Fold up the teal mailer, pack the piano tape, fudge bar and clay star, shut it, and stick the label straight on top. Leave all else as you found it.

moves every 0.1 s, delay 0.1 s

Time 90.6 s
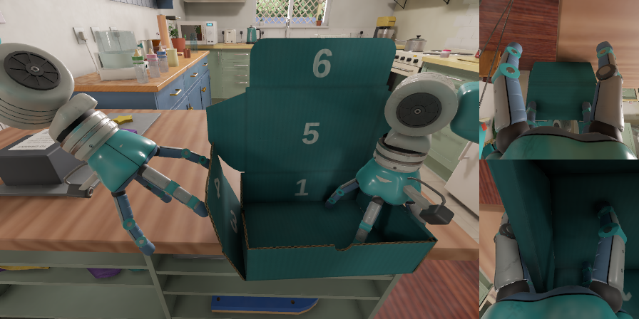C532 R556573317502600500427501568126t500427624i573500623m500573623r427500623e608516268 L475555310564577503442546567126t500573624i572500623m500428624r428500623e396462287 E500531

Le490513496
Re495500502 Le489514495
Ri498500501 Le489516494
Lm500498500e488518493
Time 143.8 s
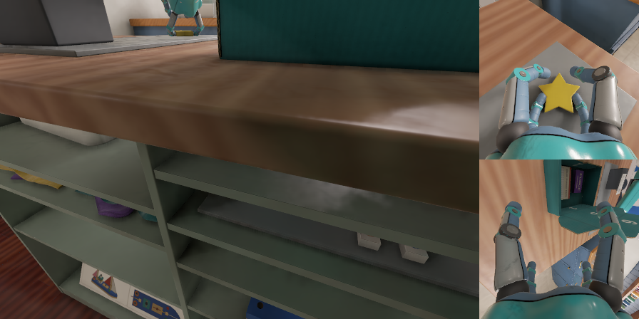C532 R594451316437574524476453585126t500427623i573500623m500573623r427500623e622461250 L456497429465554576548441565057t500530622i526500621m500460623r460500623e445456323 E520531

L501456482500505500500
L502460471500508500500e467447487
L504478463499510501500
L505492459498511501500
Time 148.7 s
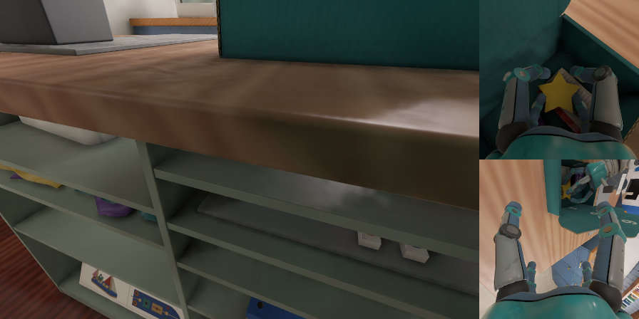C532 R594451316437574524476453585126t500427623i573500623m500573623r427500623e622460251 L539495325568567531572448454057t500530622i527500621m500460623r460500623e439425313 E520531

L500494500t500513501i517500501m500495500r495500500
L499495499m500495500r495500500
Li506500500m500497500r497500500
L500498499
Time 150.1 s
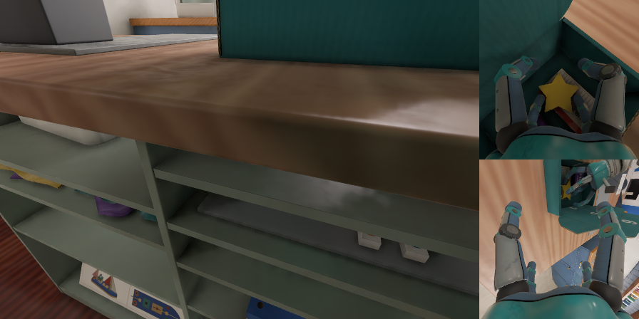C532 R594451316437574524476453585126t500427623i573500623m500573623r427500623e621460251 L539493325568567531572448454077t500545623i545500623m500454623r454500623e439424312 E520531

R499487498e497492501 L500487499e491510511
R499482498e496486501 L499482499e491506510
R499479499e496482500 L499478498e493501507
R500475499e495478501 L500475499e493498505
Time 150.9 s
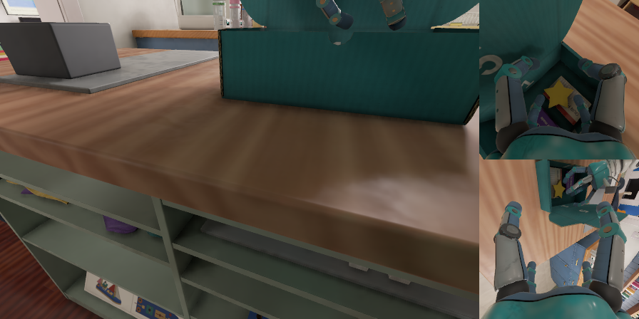C532 R594449316438574524476452584126t500427623i573500623m500573623r427500623e618458252 L539491325567567531572448454077t500545623i545500623m500454623r454500623e434438317 E520531

R499480499e497481499 L500480499e498490501
R500479499e497480500 L500480499e498490501
R500479499e497480500 L500479500e498489501
R500478499e497479499 L499478499e498488501
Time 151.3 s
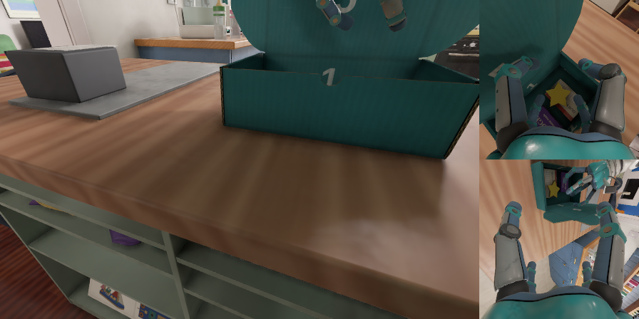C532 R594449316437574524476452585126t500427623i573500623m500573623r427500623e616459252 L539492325567567531572448454077t500545623i545500623m500454623r454500623e433442318 E520531

R500478499e497478499 L499477499e498487501
R499476499e497476500 L500476499e498487500
R499481500e498481500 L500481499e499489500
R500481500e498483500 L500482499e498491501
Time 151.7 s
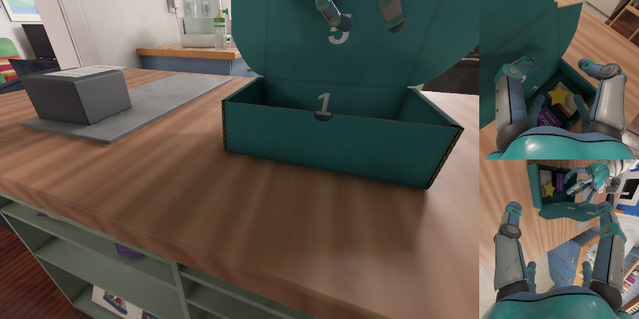C532 R594450316437574524476452585126t500427623i573500623m500573623r427500623e615459252 L539492325567567531572448454077t500545623i545500623m500454623r454500623e432446318 E520531

R500479499e498480500 L500478500e498489501
R500478499e499479499 L500478499e498488500
R500481499e499482499 L500481499e499490500
R500483499e499484500 L500483499e499491501
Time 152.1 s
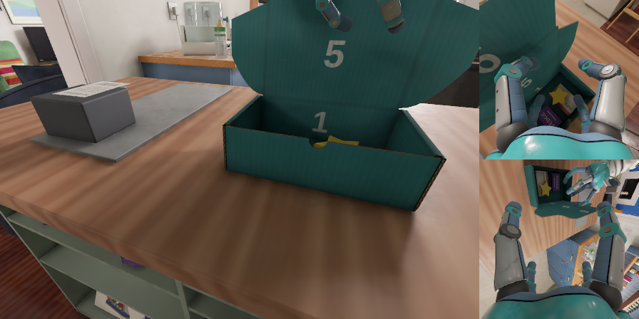C532 R594450317438574524476452585126t500427623i573500623m500573623r427500623e614458252 L539492325567567531572448454077t500545623i545500623m500454623r454500623e432449318 E520531

R499481499e499482500 L500481499e499489501
R499477499e499478499 L499478499e498489501
R499476499e499477499 L499477499e498490501
R500480499e499480499 L500479499e500492502
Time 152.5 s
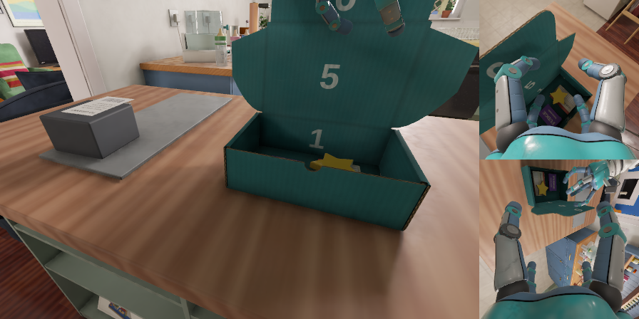C532 R594451317438574524476452585126t500427623i573500623m500573623r427500623e614459251 L539493325567567531572448454077t500545623i545500623m500454623r454500623e432454319 E520531

R500485500e501485499 L500484500e500494501
R500490499e501490499 L500490499e499500502
R500494499 Le499504501
L499498499
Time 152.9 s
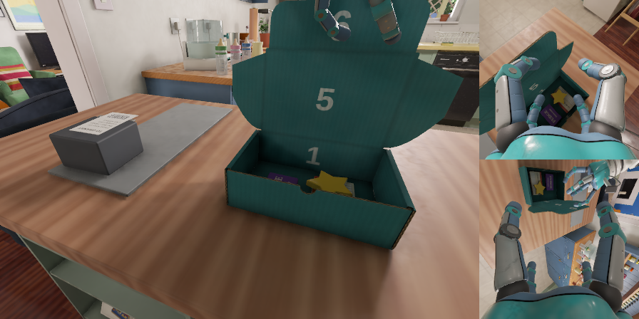C532 R594453317438574524476452585126t500427623i573500623m500573623r427500623e614461251 L539496326567567531573448454077t500545623i545500623m500454623r454500623e432461319 E520531

L500497500500500499500
hold
hold
Rt500503500i497500500m500497500r503500500 L496520487492492502500t500497500i497500500m500502500r503500500
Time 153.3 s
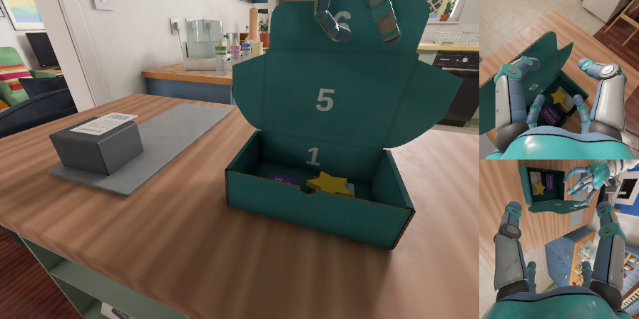C532 R594453317438574524476452585126t500427623i573500623m500573623r427500623e614460251 L539495326568567530572448455077t500545623i545500623m500454623r454500623e432461319 E520531

Rt500511500i489500500m500489500r511500500 L493543475485483503500t500489500i489500500m500511500r511500500
Rt500511500i488500500m500488500r512500500 L493551470482479503500t500488500i488500500m500512500r512500500
Rt500510499i489500499m500489499r511500499 L493550471482479503500t500497500i496500500m500504500r504500500
Rt500507500i489500500m500490500r511500500 L492551471482479503500t500488497i482500495m500518495r518500495
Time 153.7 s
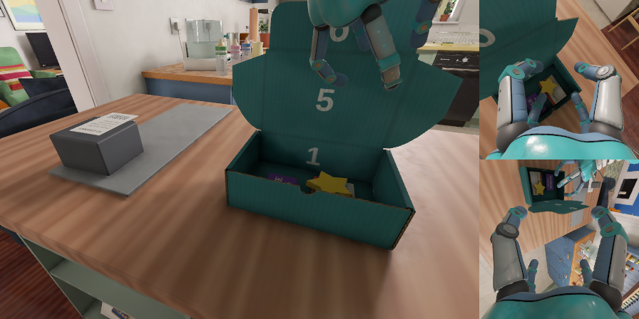C532 R594453317438574524476452585113t500437624i563500624m500563624r437500623e614460251 L537511317559575530581444480061t500536623i537500623m500462623r462500623e436470319 E520531

Rt500506500i488500500m500489500r512500500 L492551471482480503500t500498499i496500499m500504499r503500499
Rt500505500i488500500m500488500r512500500 L493551471483480503500t500487497i483500495m500517495r517500495
Rt500506500i488500500m500489500r512500500 L493550474484481503500t500503502i505500502m500496502r496500502
Rt500507500i488500500m500488500r512500500 L495545482489487502500t500504502
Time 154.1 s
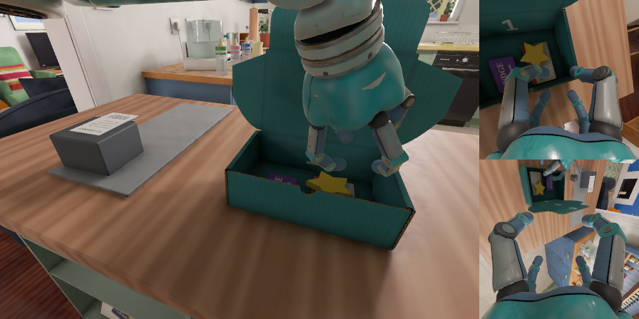C532 R594453317438574524476452585089t500446624i548500623m500548623r452500623e614460251 L533537303546586524582449525037t500526621i524500620m500475620r475500620e442491316 E520531

Rt500508500i488500500m500488500r512500500 L498536492495494501500
Rt500509500i494500500m500489500r506500500 L499520497m500496501r496500501e501509497
Rt500509500i495500500m500495500r505500500
Rt500511500i496500500m500496500r504500500
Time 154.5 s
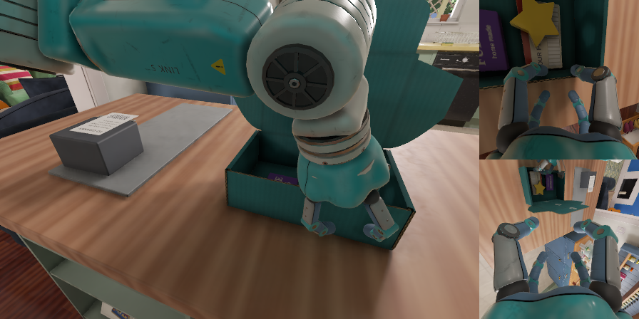C532 R594453317438574524476452585069t500455624i537500623m500537623r463500623e614460251 L532550300542588522580452536051t500532623i532500623m500468623r468500623e442497314 E520531

Rt500503499i494500499m500494499r506500499
Rt500512497i480500494m500480494r520500494
Rt500503499i497500499m500497499r503500499
Rt500512497i488500496m500489496r512500496
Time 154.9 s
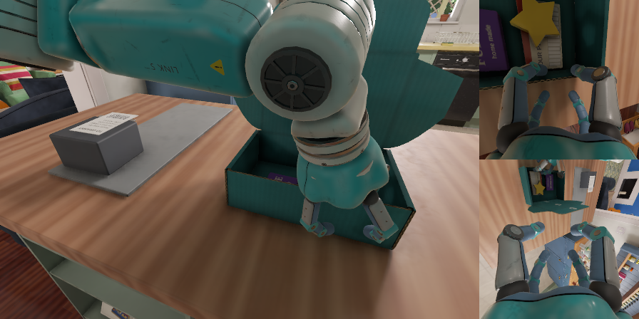C532 R594453317438574524476452585049t500465623i528500622m500527622r472500622e614460251 L532550300542588522580452536051t500532623i532500623m500468623r468500623e442497314 E520531

R497502500500500501500t500499502i509500503m500510503r491500503
R485521510500500504500t500498502e504515498
R473542521501500507500e504529499
R467552525501500509500e498540502
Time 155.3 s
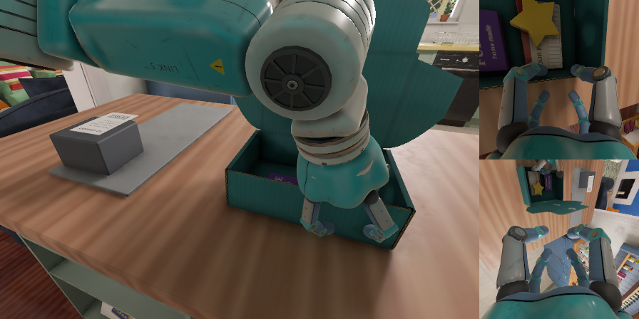C532 R592457319436573524477452585046t500469623i528500623m500528623r472500622e614463251 L532550300542588522580452536051t500532623i532500623m500468623r468500623e442497314 E520531

R464552526502500510500t500499500i502500500r498500500e491541508
R459545525502500508500
R458535522501500505500
R472520513
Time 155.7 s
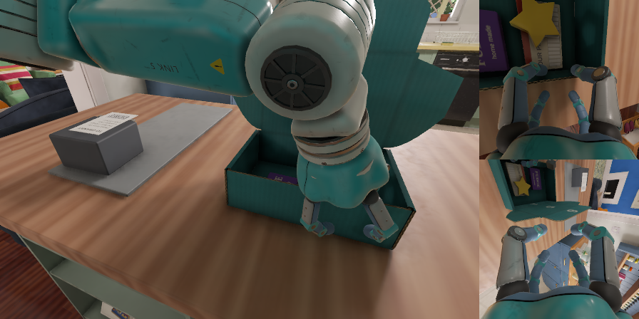C532 R576478331427563525484448584052t500467623i532500623m500532624r468500623e611479253 L532550300542588522580452536051t500532623i532500623m500468623r468500623e442497314 E520531

R490505504501500501500
hold
R500498498
R498499499t500505500i496500500m500495500r504500500
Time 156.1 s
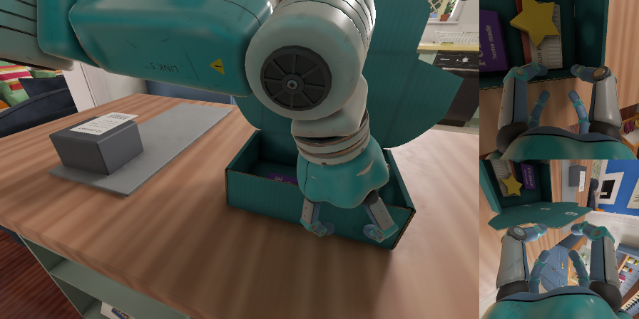C532 R569484334425561526485447583052t500467623i533500623m500533624r467500623e607483256 L532550300542588522580452536051t500532623i532500623m500468623r468500623e442497314 E520531

R492504501t500506500i495500500m500494500r505500500
R485510503t500506500i495500500m500494500r505500500
R480514505t500506500i495500500m500494500r505500500
R478516507t500506500i495500500m500494500r505500500
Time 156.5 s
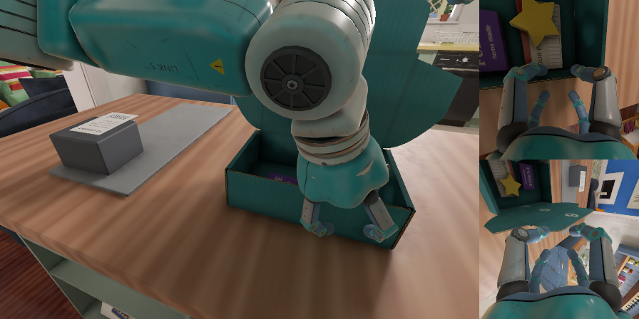C532 R565487335425561526485447583042t500473623i528500623m500528624r472500623e606485256 L532550300542588522580452536051t500532623i532500623m500468623r468500623e442497314 E520531

R476518507t500506500i495500500m500494500r505500500
R478517506t500506500i495500500m500494500r505500500
R486509503t500506500i495500500m500494500r505500500
R495502500t500506500i495500500m500494500r505500500
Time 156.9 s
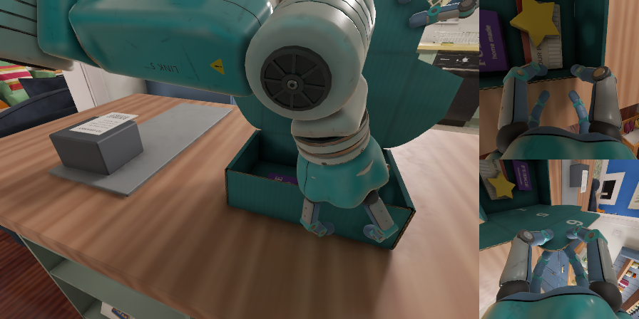C532 R555495339425561526485447583026t500481624i522500623m500520624r478500623e601490258 L532550300542588522580452536051t500532623i532500623m500468623r468500623e442497314 E520531

Rt500506500i495500500m500494500r505500500
Rt500506500i494500500m500493500r505500500
Rt500506500i494500500m500493500r505500500
Rt500506500i494500500m500493499r505500500
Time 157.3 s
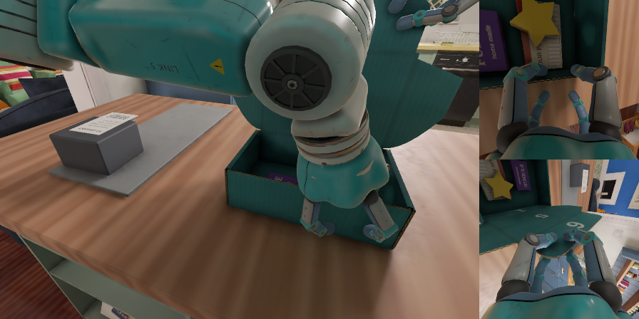C532 R554495339425561526485447583013t500487624i517500623m500514624r483500623e601490258 L532550300542588522580452536051t500532623i532500623m500468623r468500623e442497314 E520531

Rt500506500i494500500m500493499r506500500
Rt500501499i494500500m500498499r506500500
Ri494500500r506500500
Ri493500499r506500499
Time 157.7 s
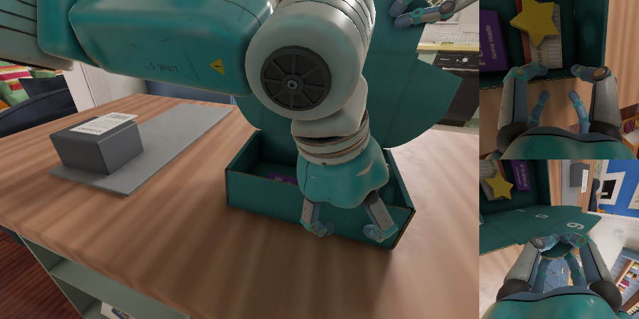C532 R555495339425561526485447583006t500491625i511500624m500510625r488500624e601490258 L532550300542588522580452536051t500532623i532500623m500468623r468500623e442497314 E520531

Rt500509496i491500495m500489495r509500495
Rt500519489i477500483m500474483r523500484
Rt500527481i466500469m500464469r534500470
Rt500528478i465500466m500463465r535500467
R500498499m500464466
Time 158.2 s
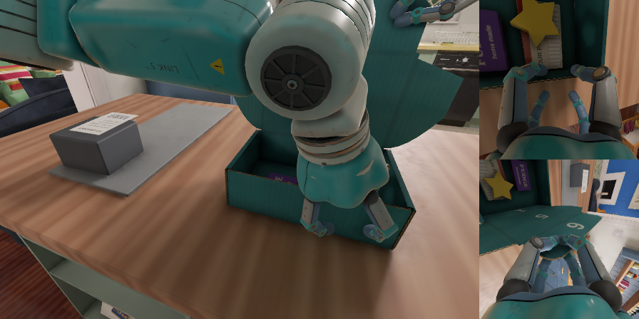C532 R554496339425561526485447583001t500494623i507500623m500508623r492500623e601490258 L532550300542588522580452536051t500532623i532500623m500468623r468500623e442497314 E520531

R499498498502500499500t500526479
R497500491513500495500
R494503483525500490500
R493506479532500488500
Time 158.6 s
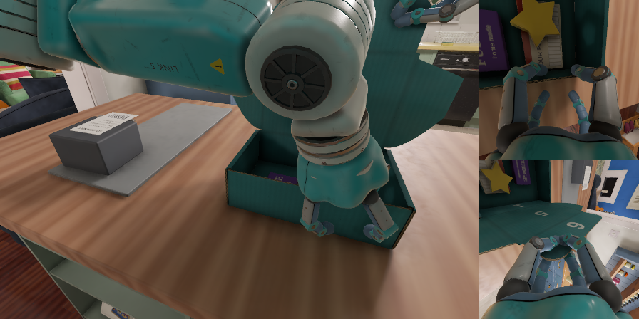C532 R554496337429561534482437575001t500494623i507500623m500508623r493500622e603493256 L532550300542588522580452536052t500533623i532500623m500468623r468500623e442497314 E520531

R493508479536499486500
R493509483533499487500
R496507490519500492500
hold
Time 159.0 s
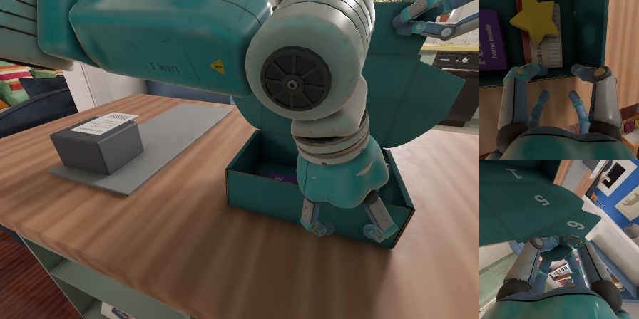C532 R551497330439549562469413539001t500494623i507500623m500508623r493500622e611507242 L532550300542588522580452536052t500533623i532500623m500468623r468500623e442497314 E520531

hold
R500502501500499499500
Lt500499499
hold
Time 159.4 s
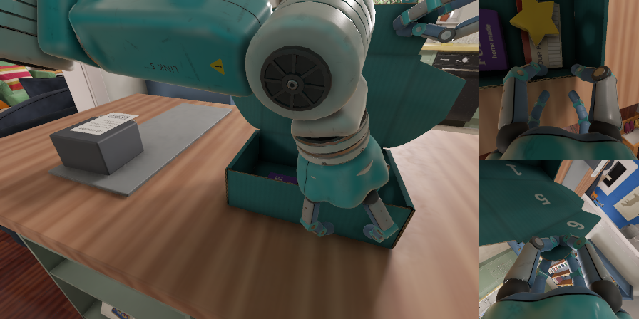C532 R551498330439549562468413537001t500494623i507500623m500508623r493500622e611508241 L532550300542588522580452536052t500533623i532500623m500468623r468500623e442497314 E520531

R499504499505500497500
R497510492521500491500
R494515486535500486500
R494519486540500484500
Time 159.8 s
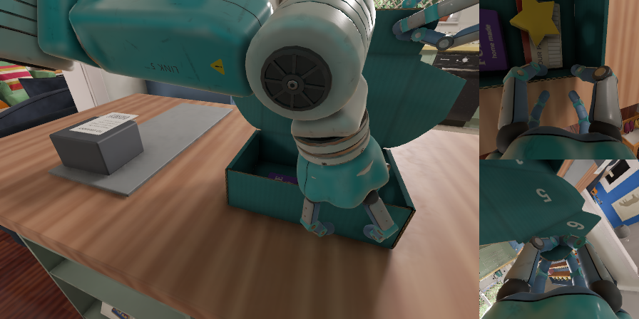C532 R550500327444536575459410512001t500494623i507500623m500508623r493500622e612516233 L532550300542588522580452536052t500533623i532500623m500468623r468500623e442497314 E520531

R495521490541500484500 Lt500499500
R497522494542500484500
R498523496541500484500
R499523500539500484500
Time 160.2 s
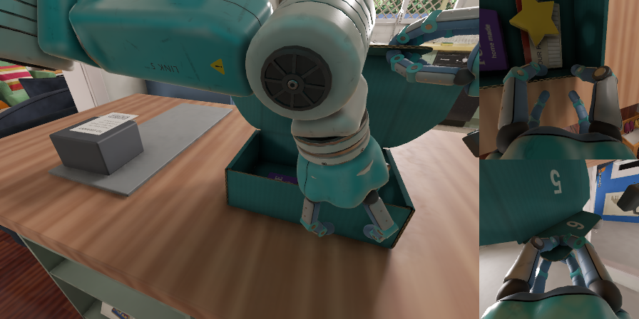C532 R549507324448502585442426466001t500494623i507500623m500508623r493500622e610527220 L532550300542588522580452536052t500533623i532500623m500468623r468500623e442497314 E520531

R501523503537501485500 Lt500499500
R502521506535501486500
R502518506529500488500
R501512504516500493500
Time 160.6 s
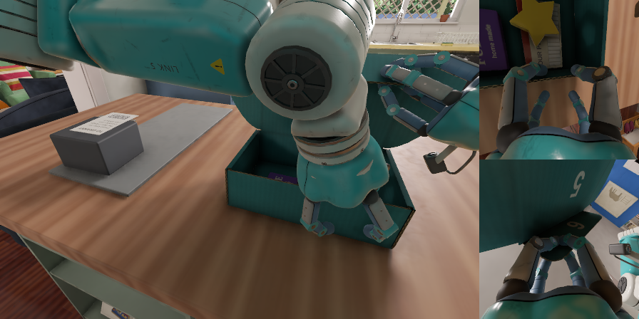C532 R549514326445465576430471435000t500494623i507500623m500508623r492500622e610527220 L532550300542588522580452536052t500533623i532500623m500468623r468500623e442497314 E520531

Lt500499500
hold
hold
R501494500482501506500t500518488i475500480m500473480r525500481
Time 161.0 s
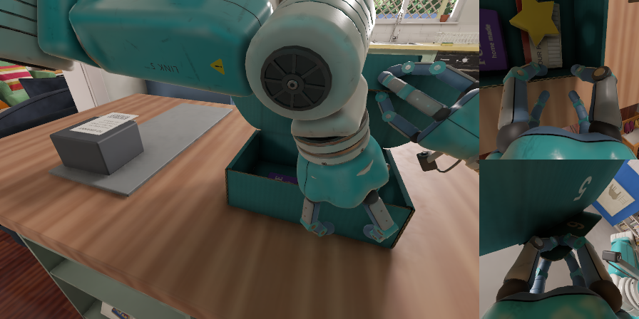C532 R549515326444463574429476434000t500494623i507500623m500508623r492500622e609527221 L532550300542588522580452536052t500533623i532500623m500468623r468500623e442497314 E520531

R501484499466501512500t500504498i493500497m500493497r507500497
R500480497460500514500t500499500i501500500m500501500r499500500
R499479497461499514500t500498500i502500500m500502500r498500500 L500496499
R499480499461499514500t500497499i503500499m500503499r497500499 L499480497
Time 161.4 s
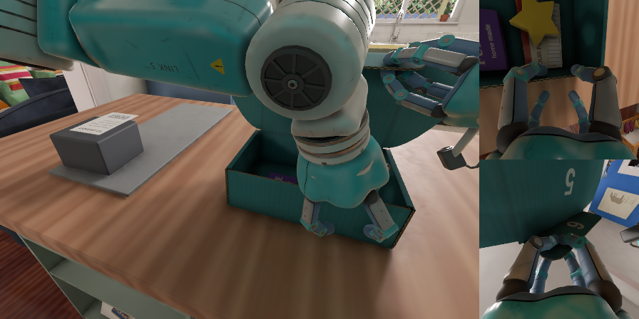C532 R550508325448496586438432460005t500491623i509500623m500510624r490500623e610528218 L532550300542588522580452536051t500533623i532500623m500468623r468500623e442497314 E520531

R502481499463500513500t500495499i505500499m500505499r495500499 L494464496
R511481486473500509500t500485499i515500499m500515499r485500499 L478463507498501500500
R521483473484500506500t500475499i523500500m500525499r478500500 L463471521495502499500t500501500
R529486470485501505500t500481500i519500501m500519500r482500501e525482480 L453479529493502498500
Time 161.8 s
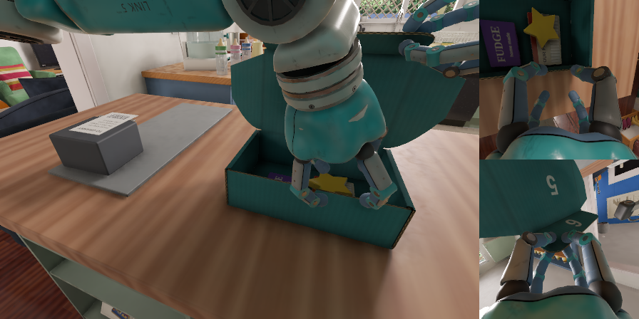C532 R553502321447522582450414490024t500481622i517500622m500518623r482500622e613523222 L526537302543588519580453536051t500532623i532500623m500468623r468500623e438490316 E520531

R536491475479501505500t500491501m500511501e526475483 L449483532493502498500
R545500489470502507500m500503501e526466495 L448485533493502498500
R551508503462504508500e520462510 L448486533493502498500
R544514514459504509500 L449485535493502498500
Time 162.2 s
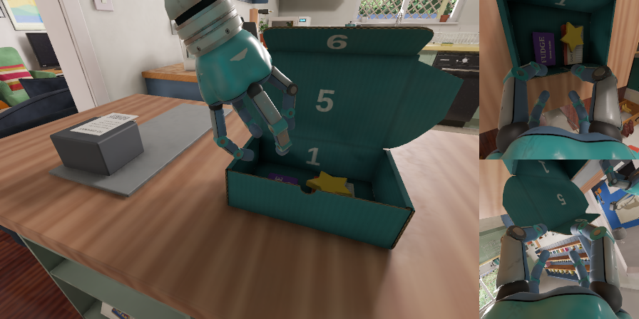C532 R570501314446546571459412525053t500467623i532500623m500533623r468500623e624512217 L504530316546588509580454539052t500533623i532500623m500468623r468500623e410483316 E520531

R533517520459504510500 L451484536493502498500
R522519522462504509500 L462484537493502498500
R515519522466503507500 L474483538493502498500
R510516518473502505500 L485481542493502498500
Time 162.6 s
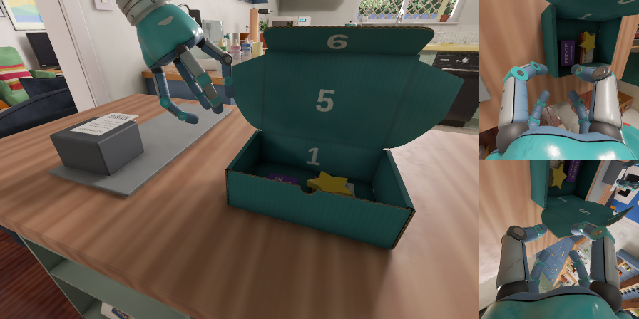C532 R584510322439572534473441576052t500467623i533500623m500533624r467500623e622496236 L484523334550587497579456542052t500533623i532500623m500468623r468500623e391476309 E520531

R505508509486502502500 L497478551492503498500
L506477553492503498500
L509477549493502498500
L507480544494502499500
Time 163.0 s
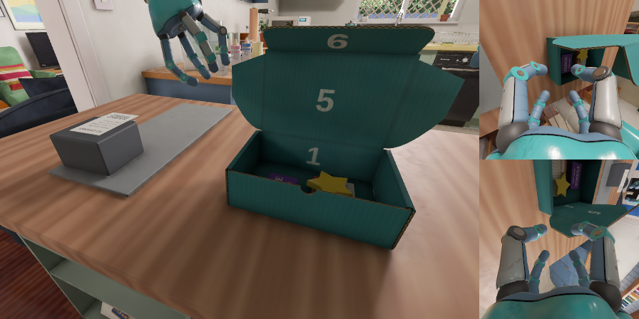C532 R585513324438574526476451584052t500467623i533500623m500533624r467500623e619494241 L484515353552584486580458544052t500533623i532500623m500468623r468500623e399476313 E520531

L504487529
L501495511499500500500
hold
hold
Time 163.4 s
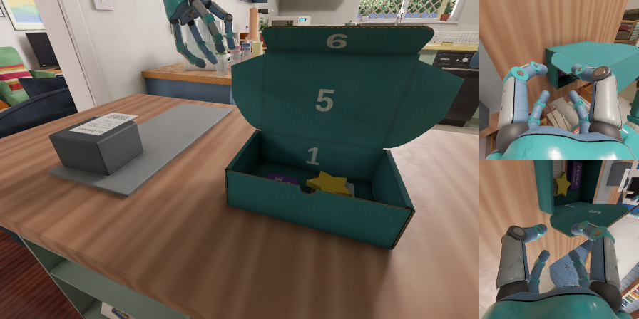C532 R585513325438574526476451584052t500467623i533500623m500533624r467500623e619494241 L486511363552583480580460544052t500533623i532500623m500468623r468500623e413474317 E520531

hold
hold
R495504503499500501500t500505500i495500500m500494500r505500500 L505507497500498500500t500495500i495500500m500505500r505500500
R489510506497501501500 L510516494499498500500
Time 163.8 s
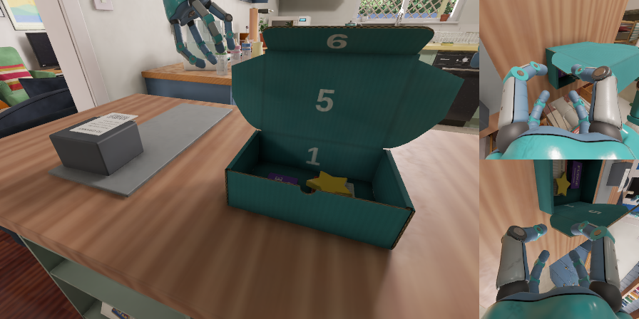C532 R585513325438574526476451584052t500467623i533500623m500533624r467500623e619494241 L486511363553583481580460545052t500533623i532500623m500468623r468500623e412474317 E520531

R483518508t500505500i495500500m500494500r505500500 L514523493t500495500i495500500m500505500r505500500
R479524508t500505500i495500500m500494500r505500500 L517527493t500495500i495500500m500505500r505500500
R476527508t500505500i495500500m500494500r505500500 L520529492t500495500i495500500m500505500r505500500
R478524508t500505500i495500500m500494500r505500500 L519528492500499500500t500495500i495500500m500505500r505500500
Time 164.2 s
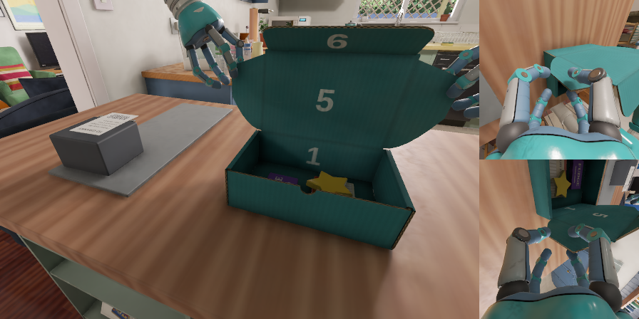C532 R577522328438575524477453585038t500474623i526500623m500525624r474500623e615497244 L493522360553583481579460546038t500526623i526500623m500474623r474500623e415479318 E520531

R486515505t500505500i495500500m500494500r505500500 L511517495t500495500i495500500m500505500r505500500
Rt500505500i495500500m500494500r505500500 L503504498t500495500i495500500m500505500r505500500
R499499498t500505500i495500500m500494499r505500500 Lt500495500i495500500m500505500r505500500
Rt500505500i495500500m500493499r505500500 Lt500495500i495500500m500505500r505500500
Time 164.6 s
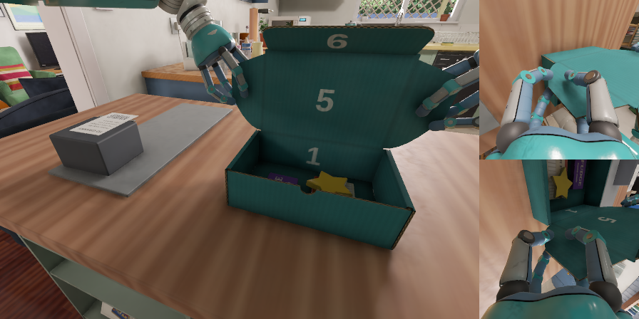C532 R572528331438575525477453585023t500482623i520500623m500518624r480500623e611501246 L497529359553583481579460547025t500519623i520500623m500480623r480500623e418483318 E520531

Rt500505500i495500500m500494500r505500500 Lt500495500i495500500m500505500r505500500
Rt500505500i494500500m500495500r505500500 Lt500495500i495500500m500506500r505500500
Rt500505500i494500500m500495500r506500500 Lt500495500i495500500m500506500r505500500
Rt500505500i494500500m500494500r506500500 Lt500495500i495500500m500506500r505500500
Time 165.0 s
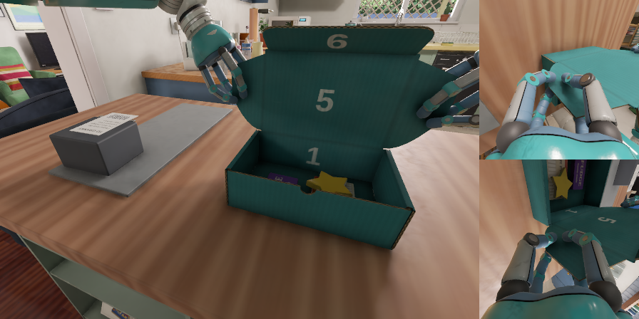C532 R572528330438575525477453585012t500487623i515500624m500513624r485500623e611501246 L497529359553583481579460547014t500513623i515500623m500485624r485500623e418483317 E520531

Rt500505500i494500500m500499500r506500500 Lt500495500i494500500m500506500r505500500
Rt500506500i494500500m500500499r506500500 Lt500495500i494500500m500506500r506500500
Rt500501499i494500499r502500499 Lt500500499i494500499m500502499r506500499
Rt500506496i492500495m500490495r509500495 Lt500494497i492500496m500509495r508500496
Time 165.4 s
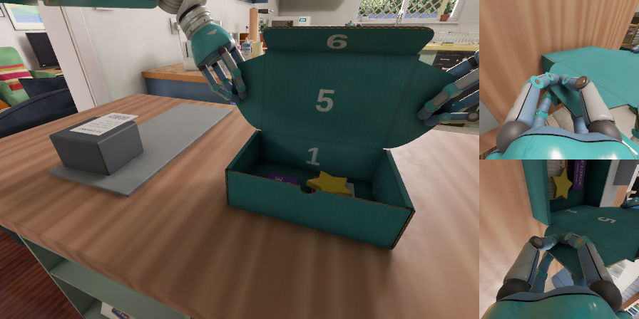C532 R572528330438575525477453585007t500491624i509500624m500512624r489500625e611501246 L497528359553583481579460547006t500509624i510500624m500490625r490500624e418483318 E520531

Rt500516489i477500484m500475485r524500484 Lt500483489i478500484m500524483r522500484
Rt500525481i467500471m500465472r535500470 Lt500475482i467500471m500534471r533500471
Rt500527479i465500466m500465468r536500466 Lt500474479i465500467m500536466r535500467
Ri465500467r535500467 Lm500535467r534500468
